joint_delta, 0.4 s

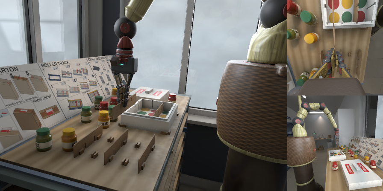R joints -32 29 37 84 1 29 111, 518 306 156, -1 1 -100, -98 -18 0, 2. Torso joints 416. Base. Camera 102 972 395, 43 -87 -26, -89 -46 6

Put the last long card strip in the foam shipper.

R593452528561491462415498
